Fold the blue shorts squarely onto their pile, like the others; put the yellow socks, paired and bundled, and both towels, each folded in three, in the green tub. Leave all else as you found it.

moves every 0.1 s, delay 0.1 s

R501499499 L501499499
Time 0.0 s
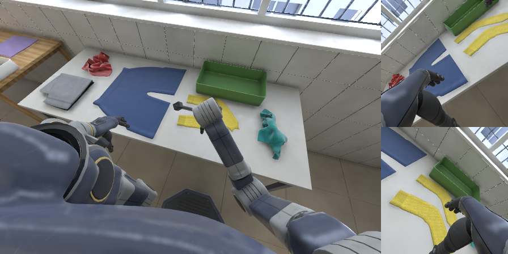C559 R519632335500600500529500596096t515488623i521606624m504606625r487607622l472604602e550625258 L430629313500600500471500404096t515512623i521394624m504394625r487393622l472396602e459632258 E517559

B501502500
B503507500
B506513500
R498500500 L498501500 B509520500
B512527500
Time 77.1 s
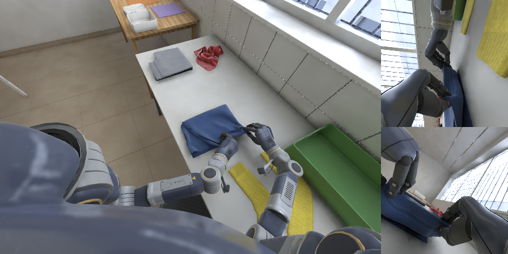C559 R571651333464558573474418552001t516538623i522556627m504552626r487552622l471554610e554633224 L541651317491565576412530464001t516463624i521447626m506448626r487448622l471446610e446632254 E517559

R499499499t499476502m501524500r501517500 Lt499524501i500476499m499475499r500482500
Rt500485500i500515499m501513499r502509499 Lt499517500i500485499m499484499r501492498
Rt500496499i500505499r501506499l501505499 Lt500506500i500495500m499494499r501494499l501495499
Rr500504499
Lt500499500r500496500
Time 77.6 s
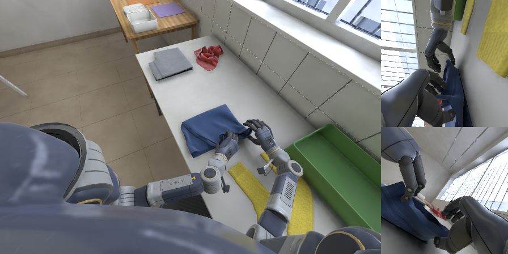C559 R571650333464558573474418552048t515515624i521578625m504578625r487577622l472579609e554633224 L541651317491565576412530464048t515485624i521422625m504422625r487424622l472421609e446632253 E517559

hold
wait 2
R499498499 L499498499
hold
R499498500
L500499500
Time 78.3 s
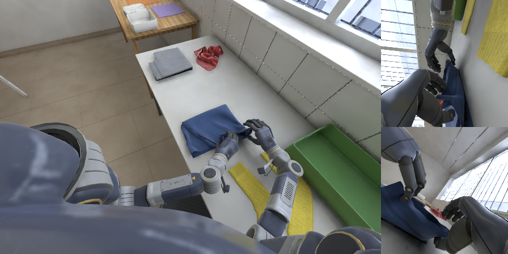C559 R571650333464558573474418552048t515515624i521578625m504578625r487578621l472581609e554633224 L541650317491565576412530464047t515484624i521423625m504422625r487422622l472420609e446632253 E517559

R500498499 L500498500
R500498499
R501498497 L500498497
R503497491497500499500 L502496491498500499500
R506495485494500498500 L502494486496499498500
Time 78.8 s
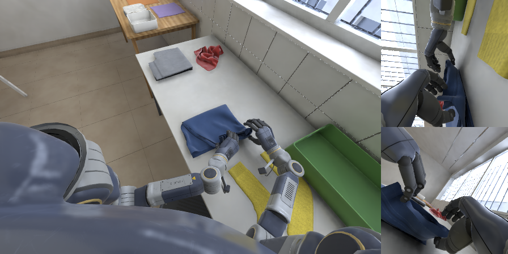C559 R572649333464558573474419552048t515515624i521578625m504578625r487578621l472581609e554633224 L541650317491565575412530464047t515484624i521423625m504422625r487422622l472420609e446632254 E517559

R506492485492500496500 L499491486494497497500
R504489487490500494500 L496489489493496495500
R502487490488500494500 L491487493491494493500
R499485493487500494500 L485485496490492493500
R497484495487499493500 L482484497490491493500
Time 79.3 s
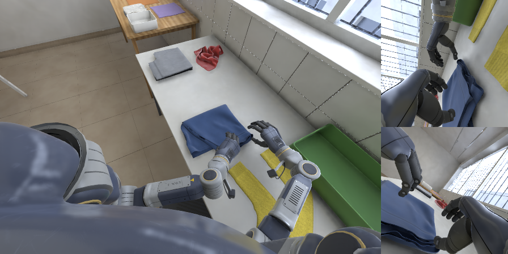C559 R574645326470574561468432566048t515516624i521578625m504578625r487578621l472581609e551632222 L539644311492576565418533453047t515484624i521423625m504422625r487422622l472420609e446632254 E517559

R495484495488499493500 L482485498491491493500
R494485495488500494500 L482486498491491493500
R494488496488500494500 L481488499490491493500
R494492498488500494500 L482491500490490493500
R494495498489500495500 L484493500491490494500
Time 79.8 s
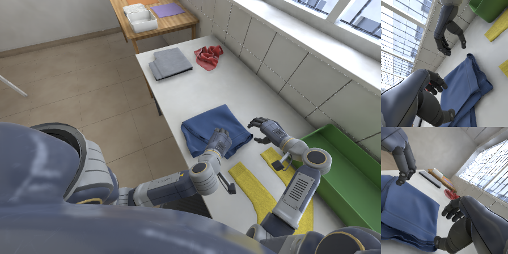C559 R572638323480589541460454580048t515516624i521578625m504578625r487578621l472581609e554633225 L529637310494587548433532434047t515484624i521423625m504422625r487422622l472420609e444632252 E517559

R493496499491500495500 L484494501492489495500
R492497499492500496500 L484494503492488495500
R491497500492500496500 L484494504492488495500
R490497501491500496500 L484495506492489495500
R490498502491500495500 L483496507492489495500
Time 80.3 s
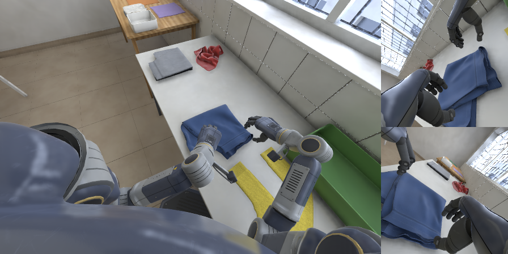C559 R569637322488596525458472586048t515516624i521578625m504578625r487578621l472581609e558633229 L521635311495594533452526416047t515484624i521423625m504422625r487422622l472420609e445632252 E517559

R489498502492500495500 L483496508492488496500
R489498503492500496500 L482497509492488496500
R488498504492500496500 L482497510492488495500
R487499505491500496500 L483498510492489495500
R487499504492500496500 L484498510493489496500
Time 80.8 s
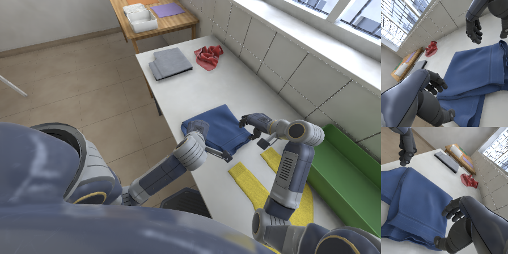C559 R563636323496600508456491589048t515516624i521578625m504578625r487578621l472581609e562632236 L511633315498599516474515405047t515484624i521423625m504422625r487422622l472420609e448632253 E517559

R490499504494500497500 L487498509495491497500
R493499502496500498500 L491499506496495498500
L496500502498498499500
R499499500
hold
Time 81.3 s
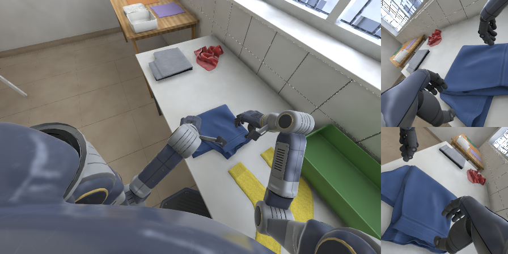C559 R559636325500600500456500590048t515516624i521578625m504578625r487578621l472581609e565630242 L507633318502600508485509401047t515484624i521423625m504422625r487422622l472420609e451632254 E517559

hold
hold
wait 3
B502501500
B509508500
B520519500
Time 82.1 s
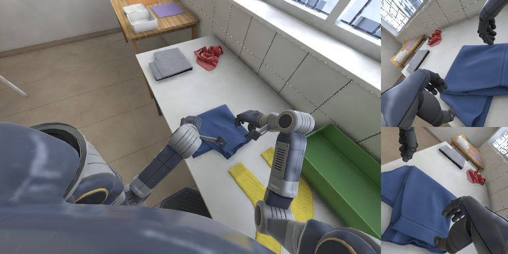C559 R559636325500600500456500590048t515516624i521578625m504578625r487578621l472581609e565630242 L507633319501600509485509402047t515484624i521423625m504422625r487422622l472420609e450632254 E517559

B530528500
B534532500
B531530500
B523522500
B511510500
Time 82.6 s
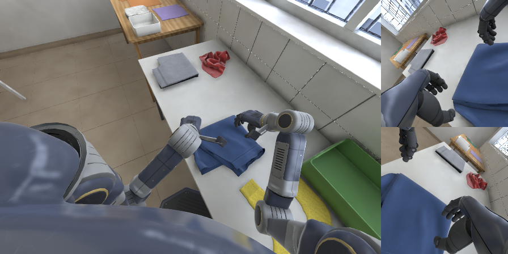C560 R560637324500600499456501590048t515516624i521578625m504578625r487578621l472581609e567630238 L507634318502600508485508401047t515484624i521423625m504422625r487422622l472420609e452632250 E517559

hold
hold
hold
hold
hold
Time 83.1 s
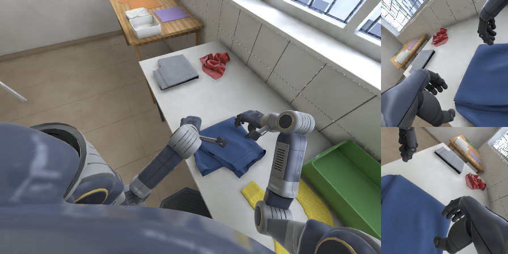C559 R559636325500600500456500590048t515516624i521578625m504578625r487578621l472581609e565630243 L507633319501600509485509402047t515484624i521423625m504422625r487422622l472420609e450632255 E517559

hold
hold
R500499497
hold
Rt500498500i500503500m500502500r500503500l500502500 Lt500503500i500497500m500498500r500497500l500497500
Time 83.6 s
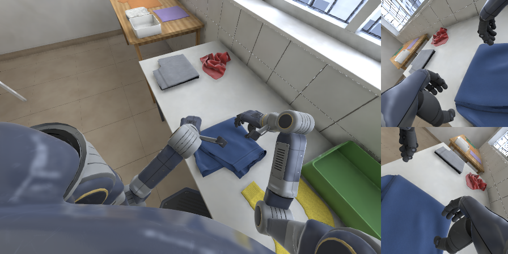C559 R559636325500600500456500590048t515516624i521578625m504578625r487578621l472581609e565630242 L507633318501600509485509402047t515484624i521423625m504422625r487422622l472420609e450632254 E517559

R499501506499500499500t500493500i500508500m500507500r500508500l500508500 L500502502499499500500t500508500i500492500m500493500r500492500l500493500
R497503513498500499500t500493500l500507500 L501505505497497500500m500493500
R496506520496500498500 L502509509494495500500
R496509527495500497500 L503512511492493500500
R495510531494500497500 L504513513492492500500l500499500
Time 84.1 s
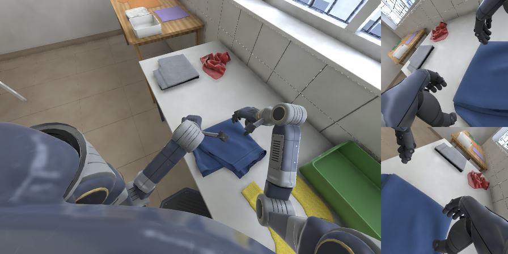C559 R559639332502600495456505590062t515509624i521585625m504585625r487586621l472588609e567629247 L508636321501600502490502400061t515492624i521415625m504415625r487414622l472413609e453633257 E517559

R494510531494500497500 L504514513491493500500
R494509531495500497500 L503514512491493500500
R495509530495499497500 L503513512492493500500
R495507524496500497500 L503510510494494500500
R496505517497500498500 L502507507495496500500
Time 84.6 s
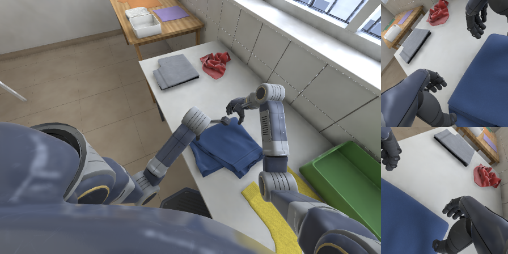C559 R556644348508598483456519588062t515509624i521585625m504585625r487586621l472588609e570621264 L510644327501599486504486401062t515492624i521415625m504415625r487414622l472412609e460632264 E517559

R498502509 L501504503
L500501500500499500500
hold
L500499498
hold
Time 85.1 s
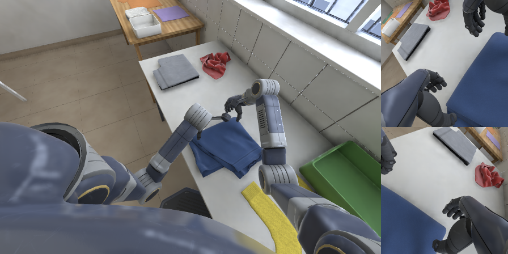C559 R555645352509598481456521587062t515509624i521585625m504585625r487586621l472588609e570618269 L510645329502599483507483402062t515492624i521415625m504415625r487414622l472412609e462632267 E517559

hold
R500500499
R501500499
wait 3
R500502499500501500500 L501502500
R501505500500503500500 L502505501499500500500
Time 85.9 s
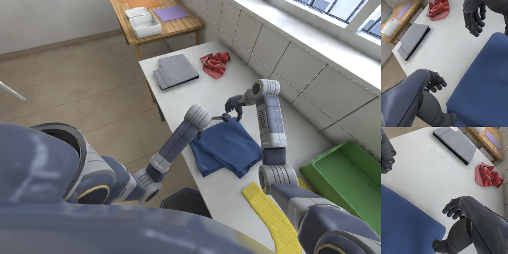C559 R556645352509598481456521588062t515509624i521585625m504585625r487586621l472588609e570618269 L511645329502599483507483402062t515492624i521415625m504415625r487414622l472412609e462632267 E517559

R502508500500504500500 L504508502
R503510500500505499500 L505510503499500500500
R502511499500506499500 L504512502
R501511499500505500500 L503512501499500500500
R501511499500504500500 L502512500
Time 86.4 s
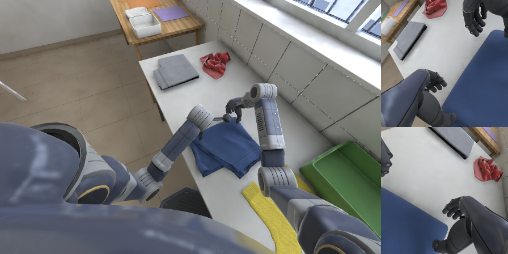C559 R557650352508598480464521591062t515509624i521585625m504585625r487586621l472588609e569619267 L513650330501598481507481402062t515492624i521415625m504415625r487414622l472412609e462632267 E517559

R501512498 L502511500
R500512498501501500500 L502512499
R500512498 L501512499
R501509498 L500509499
R500506499 L500506499
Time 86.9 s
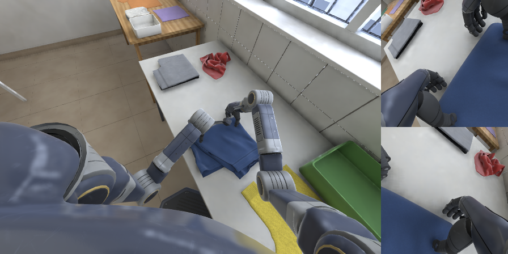C559 R557657352507598481467521592062t515509624i521585625m504585625r487586621l472588609e568621264 L514657330501598480507480402062t515492624i521415625m504415625r487414622l472412609e461632265 E517559

R500504499
hold
Rm500501500
Rm500502500
Rt500506500i500495500m500496500r500496500l500495500 Lt500495500i500504500m500504500r500504500l500505500
R500503498497500499500i500494500m500495500r500495500l500494500 L500502499498500500500t500494500i500505500m500505500r500505500l500506500
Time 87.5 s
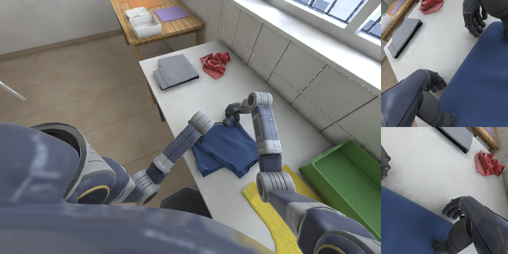C559 R558658352507598482467519592061t515508624i521584625m504585625r487586621l472588609e569621264 L514658331502598481507481402062t515492624i521415625m504415625r487414622l472412609e461632265 E517559

Rr500495500l500495500 L500502499497500500500i500505500m500505500r500505500l500506500
R500503498497500499500t500504500i500495500m500495500r500495500l500495500 L500502498497500500500t500495500i500505500m500505500r500505500l500506500
R500503498496500499500t500504500i500495500m500495500r500495500l500495500 L499502498497500500500t500496500i500505500m500505500r500505500l500506500
R500503498496500498500t500504500m500495500r500495500l500495500 L499502498496500500500t500496500i500505500m500505500r500505500l500506500
R500502498496500498500t500504500i500496501m500495500r500495500l500495500 L499502499496500500500t500496500i500505500m500505500r500505500l500506500
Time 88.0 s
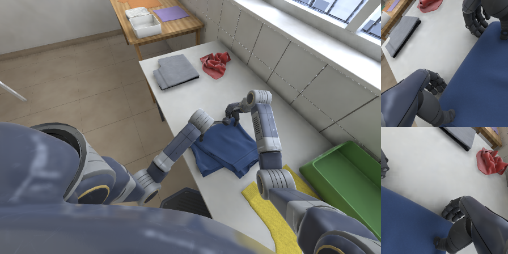C559 R558658352508597478468524592047t515515624i521577625m504576625r487577621l472578609e569620266 L514658331502598478507478403047t515484624i521421625m504423625r487422622l472423609e462632266 E517559

R500502498495500498500t500504500i500497501m500496500r500495500l500495500 L499502499496500500500t500496500i500505500m500505500r500505500l500506500
R499503499495500498500t500504500i500496500m500495500r500495500l500495500 L500502499495500500500t500496500m500505500r500506500l501506500
R499503498495500498500t500505500i500496500m500496500r500495500l500495500 L500502499495500500500t500496500i500504500m500505500r500506500l501505500
R500503498495500498500t500505500i500496500m500496500r500495500l500495500 L499502499495501500500t500496500i500504500m500505500r500506500l500505500
R500502498494500498500t500505500i500497501m500496500r500495500l500495500 L499502498495501500500t500496500m500505500r500506500l500505500
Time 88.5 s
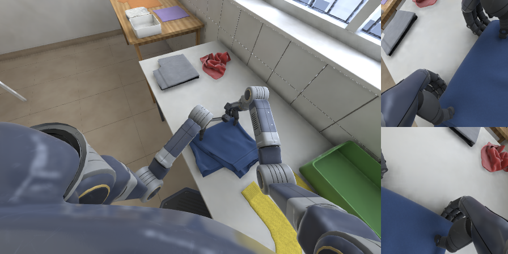C559 R558658352511595471469531590035t515519624i521570625m504569625r487570621l472570609e569618269 L514658331503596471507471405034t515479624i521428625m504431625r487431622l473432609e463631268 E517559

R500502499493500498500t500505500i500497501m500496500r500495500l500495500 L499502498495500500500t500496500i500503501m500505500r500506500l500505500
R499503499493499498500t500506500i500497501m500496500r500495500l500495500 Lt500495500i500503501m500505500r500506500l500505500
R499503499494499498500t500506499i500496500m500495500r500495500l500495500 L500503499498500501500t500495500i500503501m500505500r500506500l500505500
R500503498496500498500t500507499i500496500m500495500r500495500l500495500 Lt500495500i500505500m500505500r500506500l500505500
Ri500496500m500495500r500495500l500495500 L499503497t500494500i500504500m500505500r500506500l500505500
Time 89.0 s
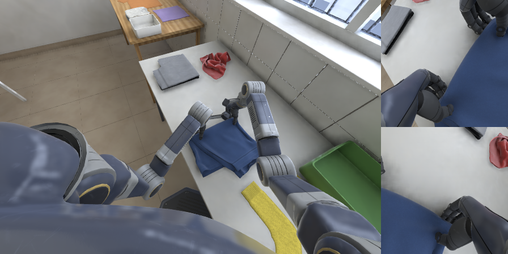C559 R558659352514591461470541586023t515524625i521562625m504563625r487562622l472562609e568614275 L514659331503594467507466406022t515474625i521435625m504439625r487441622l472440609e465631270 E517559

R500503498t500506500m500496500r500495500l500495500 L499503497t500494500i500504500m500505500r500506500l500505500
Rt500506500i500497501m500495500r500495500l500495500 L499503498t499493500i500504501m500506500r500506500l500505500
Rt500507500i500497501m500496500r500495500l500495500 Lt499492499i500504500m500506499r500506499l500505500
Rt500503499i500497500m500495500r500494500l501495500 Lt499493499i500505500m500507499r500506499l500505500
R500502498499500500500t500503499i500495500m500495500r500494500l501494500 Lt500496499i500506500m500507499
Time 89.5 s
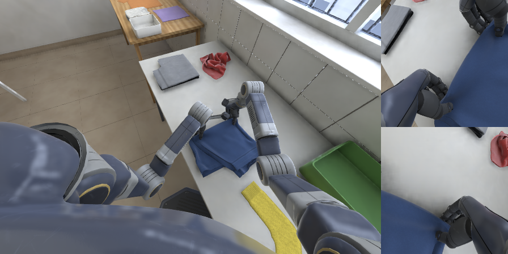C559 R558659352514591461470542586014t515527625i521556625m504556625r487555622l472554609e568613275 L514659331503594466507466406012t515470625i521441626m504445626r487450622l472448609e465631270 E517559

Ri500495500m500495500r500494499 Li500506500m500507499
Ri500495500m500494500r500495499 Li500507500m500507499l501501500
Ri500494498m500494499 Li500508499
Rt500512498i500496499m500498499 Lt499492498i500505498m500503498
Rt501525493i499490496m500495497 Lt500479494i499510496m501506496
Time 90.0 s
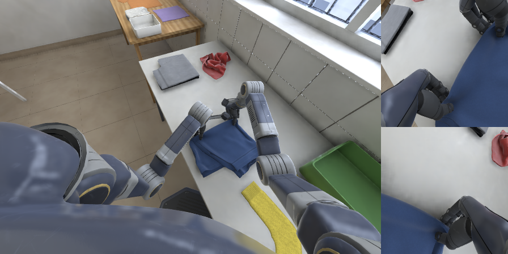C559 R557660352514591460470542585011t515524625i521550625m504550626r487548622l473549609e568613275 L514659331503594466507466406009t516473626i521447627m504450627r487453621l473451609e465631270 E517559

Rt503536487i498484493m500493495 Lt502467489i499515494m501510495
Rt503538485i498482492m501491495 Lt504459483i498518491m501512494
Ri498482491m501491495
Rt503537485m501490495 Lt503460483i496517492
Rt504538484i498482491
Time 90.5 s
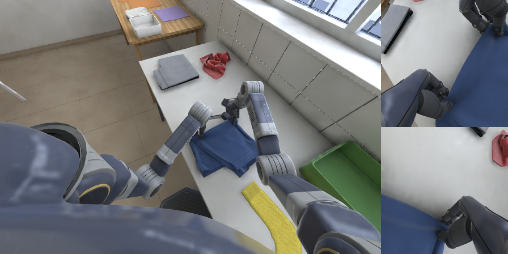C559 R557659352514590460470543585007t515528625i520549625m504550625r487549622l473549609e568613276 L514659331503594466507466406004t516469625i522449626m502451626r487453622l473451609e465631270 E517559

Li497520491
R501499499501500500500i498481491 L500501498t503461483
R501495499502500501500 L500496498501500500500
R501489498504500501500m501489495 L499490497503500500500
R501483497506500502500 L499483496505500501500i499522490
R502478496507500502500 L500478496506500501500
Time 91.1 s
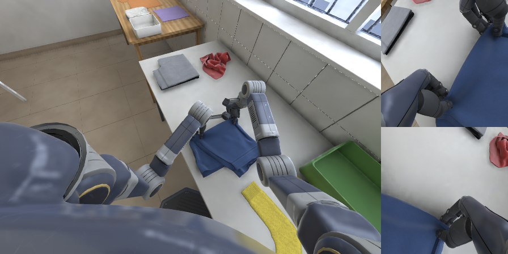C559 R557657351513592462470540586005t516530625i522550626m505550626r487549622l473549609e568614274 L514657330503595468507468406003t516467625i520447626m501450627r487453622l473451609e464631269 E517559

R502476496508500503500 L501477496506500501500
R502476496508500503500m499489494 L501477495506500501500i499522490
R502476495508500503500 L501477495506500500500
R502476494508500503500 L502478494506500500500
R503477494508500503500 L502478493507500501500
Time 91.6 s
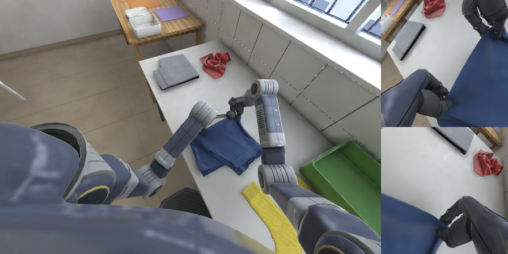C559 R558646350509597476468525591005t516530625i522550626m507550626r487548622l473549609e569618268 L515645329502598479507479403003t516467625i521447626m501450627r487453622l473451609e465631270 E517559

R503477493508500503500 L502478493507500501500
R503477492507500503500 L502478492507500501500
R504478491507500503500i496480490 L503478491507500500500
R504478491508500503500 L503479491507500500500
R504480491507500502500 L503481491506500501500
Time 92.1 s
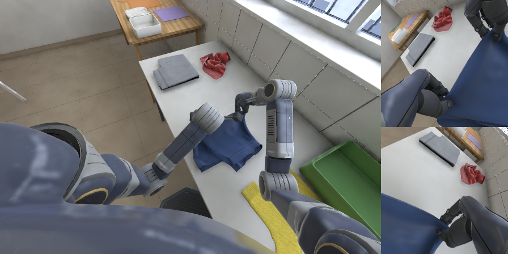C559 R560633347503600491467510594005t517531625i522550626m507550626r487548622l473549609e570621263 L516633326501600492507492401003t516466625i521447626m501450627r487452622l473451609e467630271 E517559

R503485493505500502500 L502485493505500501500
R502491495503500501500 L501490495503500500500m504513493
hold
R500498499501500500500
L499500499
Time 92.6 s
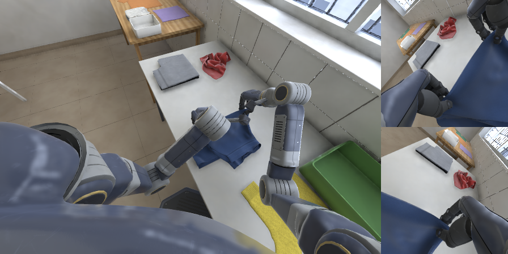C559 R561627344500600500467500594005t517531624i523551626m507550626r487548622l473549609e570623261 L517626323501600500508500400003t516466625i521447626m501450627r487452622l473451609e469630272 E517559

hold
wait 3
R499498500 L499499499
R499495500e502495501 L499495499e500496500
R500490499e502490501 L499490499e500490500
R500485499e501484500 L499485499e500485500
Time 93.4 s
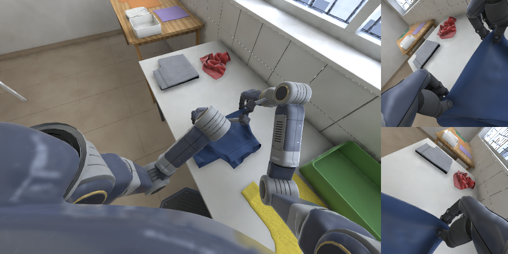C559 R561627344500600500467500594005t517531624i523551626m507550626r487548622l473549609e571623260 L517626323500600500508500400003t516466625i521447627m501450627r487452622l473451609e469630272 E517559

R499480499e501480501 L499480499e501481501
R499475499e501478503 L499475499e503478503
R500474499e501477504 L499474499e503478503
R500475499e501478503 L499476499e502479502
R500479499e500479501 L500479499e500480500
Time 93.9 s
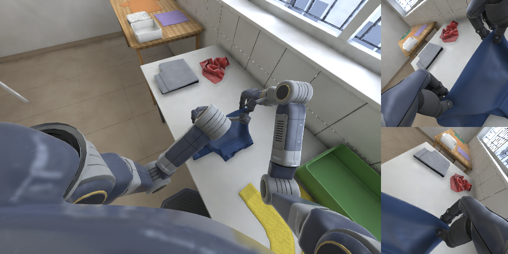C559 R561625344500600500467500594005t517531624i523551626m507550626r487548622l473549609e571622261 L517625323500600500508500400003t516466625i521447627m501450627r487452622l473451609e470629273 E517559

R499480499e500479500 L500480499e500480500
R499480499e500479501 L499479499e500480500
R500478499e500479502 L499478499e500480501
R500479499e500479501 L499480499e500480500
R499480499e501479501 L499480499e500480500
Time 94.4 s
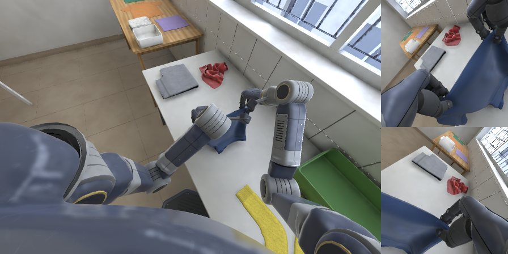C559 R561625344500600500467500594005t517531624i523551626m507550626r487548622l473549609e571622261 L517625323500600500508500400003t516466625i521447627m501450627r487452622l473451609e470629273 E517559

R499479499e501479501 L499479498e500480501
R500479499e500479502 L499478498e501480501
R500479499e500479502 L499479499e501480500
R499480499e500479501 L499480499e500480500
R499480499e500479501 L499481499e499480500
